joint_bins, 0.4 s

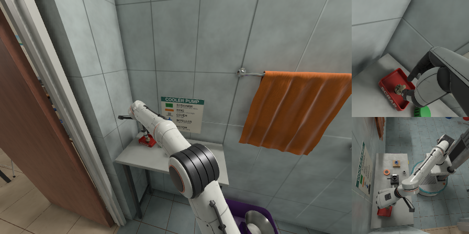R joints -44 36 59 -45 62 31, 674 499 91, 6 2 -100, 99 13 6, 13, tips 21 42 177, 22 90 178, 9 62 94, -14 59 83, -31 57 75. Torso joints 311. Camera 32 175 586, 87 16 -46, 18 -98 0

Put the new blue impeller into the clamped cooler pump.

137 89 175 125 122 139 50 128 126 128 128 131 128 128 127 134 128 127 134 129 127 133 128
